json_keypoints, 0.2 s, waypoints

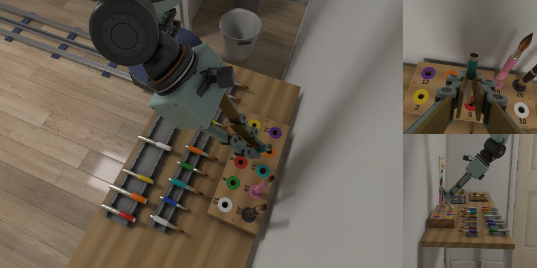R 676 626 935, 0 67 -75, 100 -1 -1, 13. Camera 882 596 1427, -36 -15 -92, -37 93 -1
{"arm": {"points": [675.1, 546.6, 1024.4, 659.0, 626.7, 934.9, 692.1, 626.3, 934.7]}}

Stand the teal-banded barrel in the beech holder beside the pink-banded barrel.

{"arm": {"points": [683.2, 553.8, 1003.2, 675.4, 651.1, 932.8, 695.4, 650.7, 932.8]}}
